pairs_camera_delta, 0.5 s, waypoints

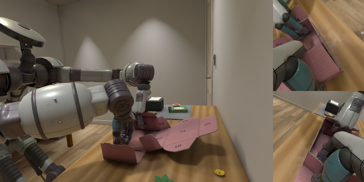R -62 206 692, -12 96 24, 37 -18 91, 28, tips 21 34 153, 30 83 154, 6 82 154. L 28 158 867, 20 83 53, 29 -56 77, 13, tips 22 -33 151, 30 -56 153, 6 -77 157. Base. Camera 351, -6 -99 -16

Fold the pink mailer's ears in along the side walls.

R: position x=-1 y=-18 z=-3 rotation rx=-0.4 ry=+0.2 rz=-0.8 grip=+3 thumb thumb_x=+0 thumb_y=-1 thumb_z=+0 index index_x=+0 index_y=+1 index_z=+0 middle middle_x=+0 middle_y=+2 middle_z=+0 | L: position x=+0 y=-1 z=+1 rotation rx=+0.5 ry=+0.2 rz=+0.3 grip=-13 thumb thumb_x=+0 thumb_y=-12 thumb_z=-2 index index_x=-2 index_y=+16 index_z=-8 middle middle_x=+0 middle_y=+0 middle_z=+0 | base forward=+0 left=+0 turn_left=+0.0
